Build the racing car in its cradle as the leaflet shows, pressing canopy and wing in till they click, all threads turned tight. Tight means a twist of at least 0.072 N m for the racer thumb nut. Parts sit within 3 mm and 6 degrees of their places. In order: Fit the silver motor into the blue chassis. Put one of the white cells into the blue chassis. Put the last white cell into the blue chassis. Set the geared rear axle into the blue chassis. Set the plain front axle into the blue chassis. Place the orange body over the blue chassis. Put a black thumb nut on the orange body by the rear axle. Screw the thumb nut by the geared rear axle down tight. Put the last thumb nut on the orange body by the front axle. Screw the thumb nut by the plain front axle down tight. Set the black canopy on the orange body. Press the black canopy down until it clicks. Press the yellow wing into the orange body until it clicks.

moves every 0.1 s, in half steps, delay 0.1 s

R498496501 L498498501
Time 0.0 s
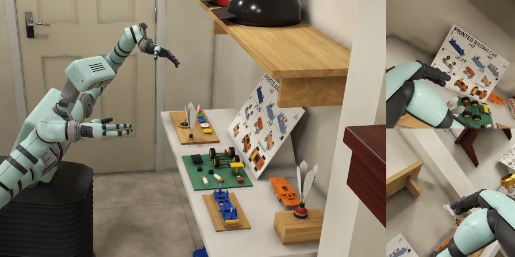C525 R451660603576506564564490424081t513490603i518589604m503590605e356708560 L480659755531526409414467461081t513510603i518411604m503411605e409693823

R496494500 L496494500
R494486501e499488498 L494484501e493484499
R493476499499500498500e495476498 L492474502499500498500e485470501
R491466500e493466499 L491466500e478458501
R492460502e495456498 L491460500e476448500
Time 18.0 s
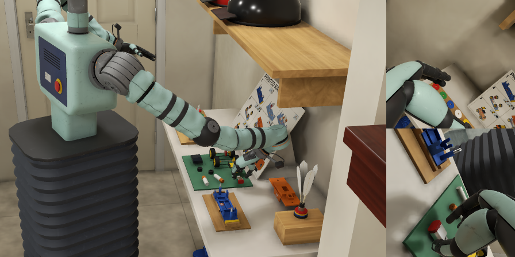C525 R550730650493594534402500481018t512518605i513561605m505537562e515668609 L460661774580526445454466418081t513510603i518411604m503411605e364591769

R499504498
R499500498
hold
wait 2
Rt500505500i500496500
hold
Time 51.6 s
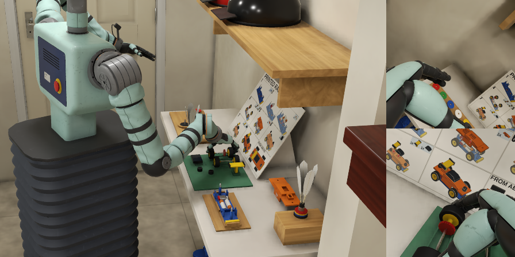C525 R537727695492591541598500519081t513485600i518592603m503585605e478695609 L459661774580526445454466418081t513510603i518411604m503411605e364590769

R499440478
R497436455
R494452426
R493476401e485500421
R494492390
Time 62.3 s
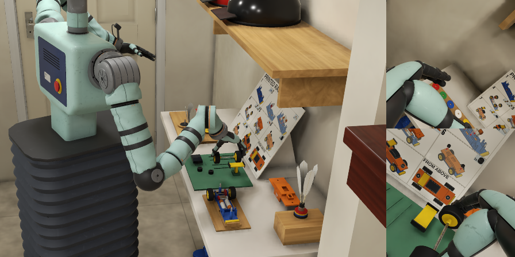C525 R539710651496597523598500519081t514484601i519591603m503585606e475693584 L459661774580526445454467418081t513510603i518411604m503411605e364591769

R496498389
R496498389
R495498387t497509502i499487504m501492500
R495498387
R496502389
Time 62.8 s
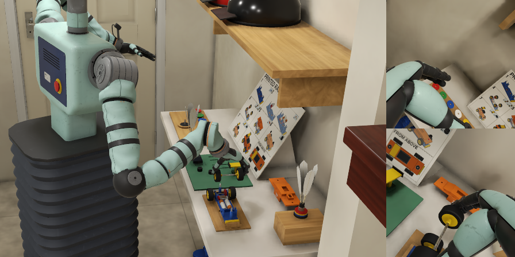C525 R538710620495597523598500519081t514484601i518590604m504585606e463683560 L459661774580526445454467418081t513510603i518411604m503411605e364590769

R496508393
R498522406
R497536424
R498540454
R499536483
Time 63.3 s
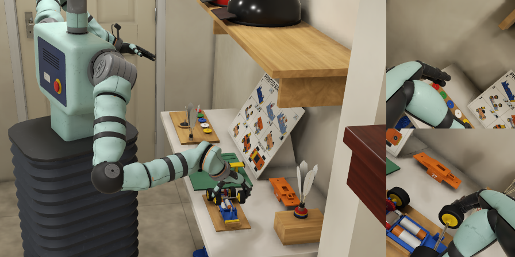C525 R537716595495597523598500519081t513484601i518590604m504585605e451672547 L459661774580526445454467417081t513510603i518411604m503411605e364590769

R498524496t498507502m500491500
R499510498
hold
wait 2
R500498500
R501498502497500499500
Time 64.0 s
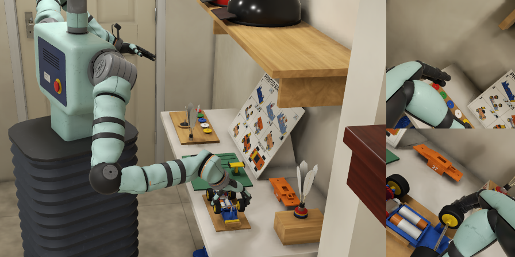C525 R537721594495597522598500519081t513483600i518590604m504585605e450674548 L459661774580526445454467417081t513510603i518411604m503411605e364590769

R500502504493498499500t499508502i498487503
R501504506488498497500
R503504507485500496500
R503502505488500497500
R501504502493500499500
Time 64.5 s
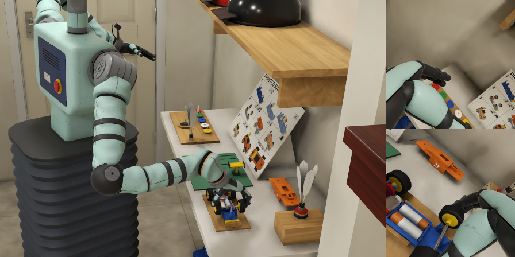C525 R538722595497599514598500520081t513484601i517588604m503585605e451676550 L459661774580526445454467417081t513510603i518411604m503411605e364590769

R500508500
R500510500
R500508500
R500506500
R498506501
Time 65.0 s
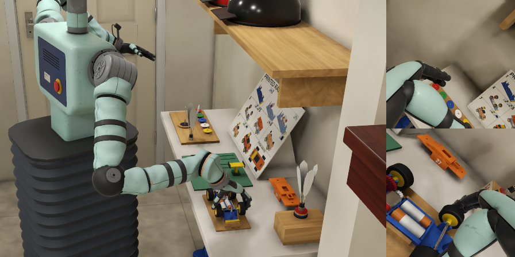C525 R538725595498599511598500520081t513484601i517588604m503585605e451677551 L459661774580526445454467417081t513510603i518411604m503411605e364590769

R498504501
R500502500
hold
hold
Ri500488503m501490500
hold
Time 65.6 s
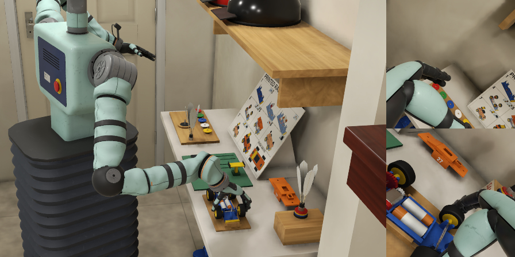C525 R538726595498599511598500520081t513484600i517588604m503585605e451678552 L459661774580526445454467417081t513510603i518411604m503411605e364590769

hold
hold
hold
R499498503
hold
hold
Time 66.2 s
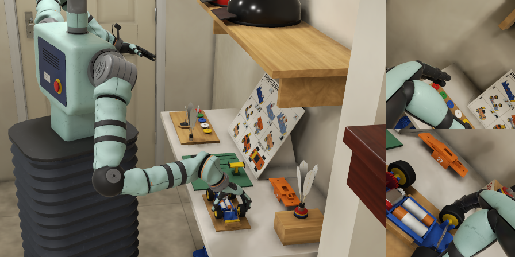C525 R538726595498599511598500520081t513484600i518588604m503585605e451678552 L459661774580526445454467417081t513510603i518411604m503411605e364590769

Rt499506502i500491503m501493501
Rt500502500i500497501m500497500
Rt500499500i500499500m500501500
Rt500499499i500499500
Rt500499500i499500500m500503500
R499492498t499500500i500501500m500503500
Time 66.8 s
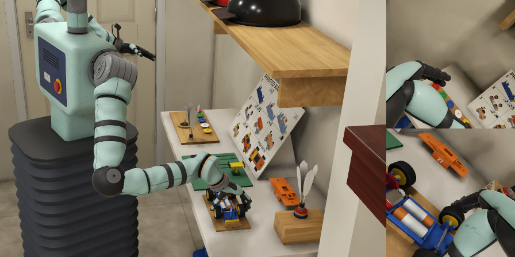C525 R538726596498599511598500520081t513480599i518590604m503586605e451678552 L459661774580526445454467417081t513510603i518411604m503411605e364590769

R499474498t500498498i500506497m500507498
R504458503t500497497i500508494m500509496
R529458519497500499500t499499498i500506496
R555466538t500502501i500502499
R574480549496500500500t502504502
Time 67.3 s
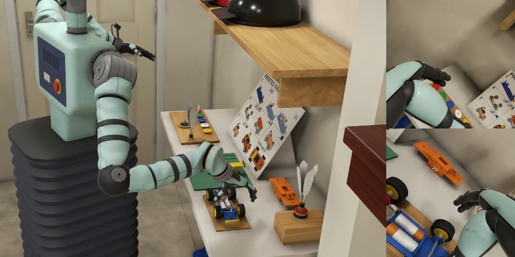C525 R542719598498599510598500520081t512478597i518597599m503596602e455677551 L459661774580526446454467417081t513510603i518411604m503411605e364590769

R586492557493500499500t501504503e594524553
R592494558493500499500t501502501
R590494559495502498500t500501501
R587496558494502496500
R585496557494500496500
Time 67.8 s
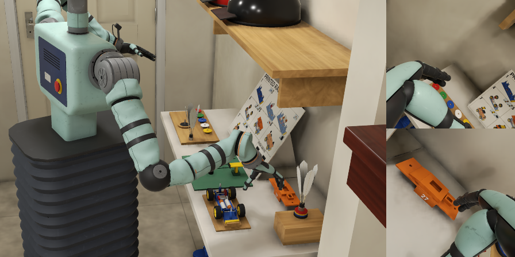C525 R566718614498600505598501519081t513482599i518597600m503596601e480681565 L460661774580526445455466417081t513510603i518411604m503411605e364591769

R580496553494500496500
R571498548
R553502537496502497500
R534504526
R517500512
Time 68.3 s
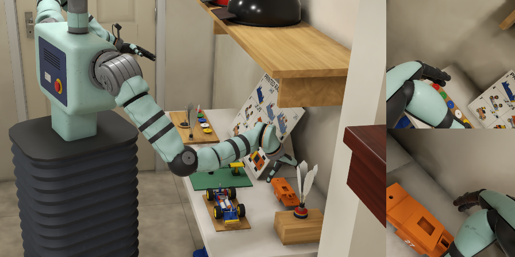C525 R585718626499600500598501518081t513482600i518596600m503596601e499679582 L460661774580526445455466417081t513510603i518411604m503411605e364591769

R504498503499500498500
hold
hold
R497510504t500503502i500495503m500498502
R497522508502498499500t500508504i500490505m500492504
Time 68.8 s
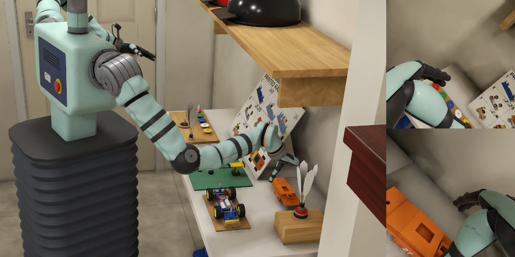C525 R587719627500600500598500518081t513482600i518596601m503596601e501678585 L459661774580526445454467417081t513510603i518411604m503411605e364591769

R495526509t500513504i500486504m500488503
R496528506t500510503i500493502m500488502
R497528504t500504502i500497501m500496501
R496526502t500503501i500498500m500496500
R498522501t500497499m500499500
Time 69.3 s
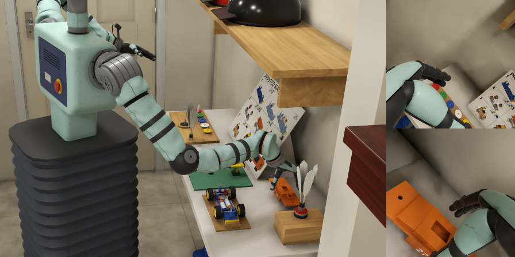C525 R586727630500600500598500519079t513493604i518585605m503584605e500680587 L460661774580526445454467418081t513510603i518411604m503411605e364591769

R498518501t500504501i500493501m500495500
R497510499t500504500i500499500m500499500
R499504498t500505501i500498500m500498500
Rt500499499i500502499m500501500
Rt500500499
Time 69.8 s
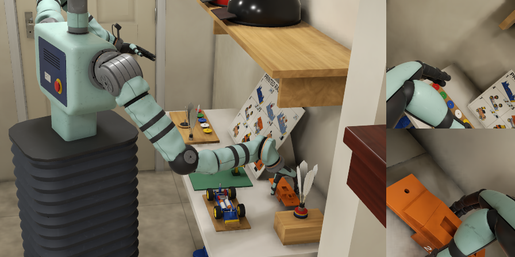C525 R586731630500600500598500519070t513498605i518579606m503581605e499681588 L460661774580526445454467418081t513510603i518411604m503411605e364591769

R497498499
Ri500501500
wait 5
Rt500507500i500494500m500495500
hold
Rt500507500i500495500m500495500
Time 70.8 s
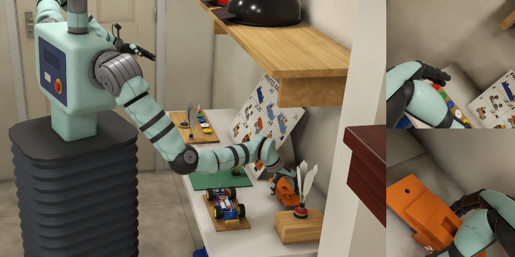C525 R586731630500600500598500519069t513499604i518580605m503581605e499681588 L460661774580526445454467418081t513510603i518411604m503411605e364591769

Rt500507500i500494500m500495500
Rt500506500i500494500m500495500
Rt499506500i500495500m500495500
Rt500501500i500500501m500495500
Rt500505500i500497500m500499500
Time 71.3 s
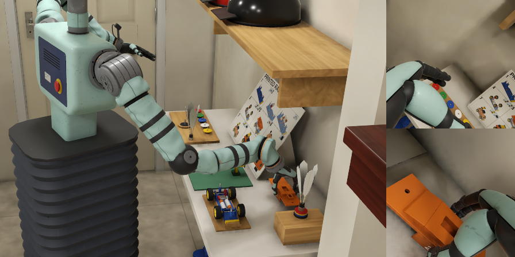C525 R586731630500600500598500519053t513507604i518572605m503573605e499681588 L460661774580526445454467418081t513510603i518411604m503411605e364591769

Rt501513500i500491500m500497500
Rt501522498i499486499m500495499
R494486496500498500500t501523497i499486499m500493499
R487466495500494500500i499485499
R470448492500486500500
R448436489500476500500
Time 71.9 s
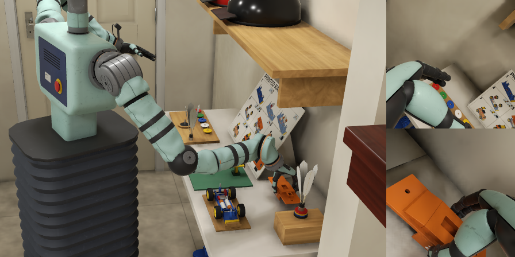C525 R585728629500600500598500521051t513509605i517572606m503572605e499681586 L460661774580526445454466418081t513510603i518411604m503411605e364591769

R432432483500462500500i500485498
R424440479501450502500
R427456477501444502500
R434472478501440502500
R441482477499440503500
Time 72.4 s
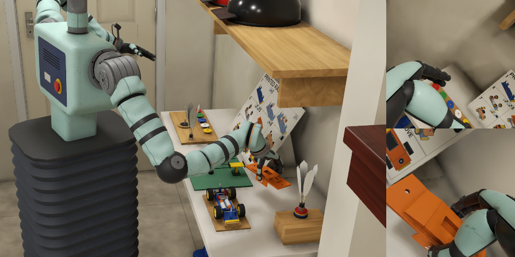C525 R568713625501600500583499555051t513509605i518572605m503572605e491676567 L459661774580526445454467418081t513510603i518411604m503411605e364591769

R443486478499440503500e483470455
R443488478501440502500e483476464
R445490477501440502500e487476468
R445490477501440502500e493476475
R445490477501440502500e495478480
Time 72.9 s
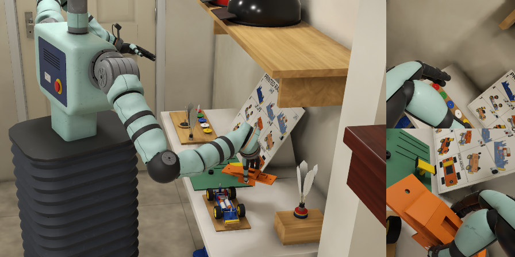C525 R552710620501600499541500591051t513509605i518572605m503572605e486668554 L460661774580526445454467418081t513510603i518411604m503411605e364591769

R450490479501440502500e500480487
R458494480501440502500
R467496482501440502500
R475498485499440503500
R483498488499440503500
